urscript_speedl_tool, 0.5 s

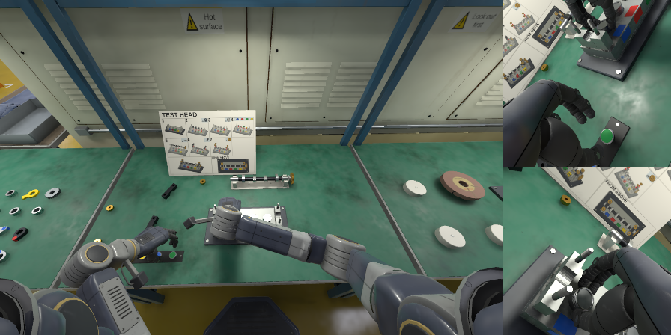R -91 644 310, 0 100 0, -11 0 99, 26, tips 15 25 124, 24 67 125, 5 67 125, -10 43 56, -22 42 51. L -278 638 194, 0 100 -1, -48 0 -88, 36, tips 15 -21 124, 23 -72 125, 7 -72 125, -10 -40 66, -21 -39 60. Base. Camera 710, 0 75 66, 100 0 0

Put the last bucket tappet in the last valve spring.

speedl(in_tool([-0.024, 0.014, -0.046, 0.00, 0.00, 0.00]), a=5) # right
rq_move(147) # right
set_thumb([0.001, -0.016, -0.001]) # right
set_index([0.000, 0.012, 0.000]) # right
set_middle([0.000, 0.011, 0.000]) # right
set_ring([0.000, -0.004, 0.008]) # right
set_little([-0.001, -0.002, 0.004]) # right
speedl(in_tool([0.001, 0.008, 0.030, 0.00, 0.00, 0.00]), a=5) # left
rq_move(158) # left
set_thumb([0.000, 0.000, 0.000]) # left
set_index([0.000, 0.000, 0.000]) # left
set_middle([0.000, 0.000, 0.000]) # left
set_ring([0.000, 0.000, 0.000]) # left
set_little([0.000, 0.000, 0.000]) # left
set_base([0.000, 0.000, 0.000])
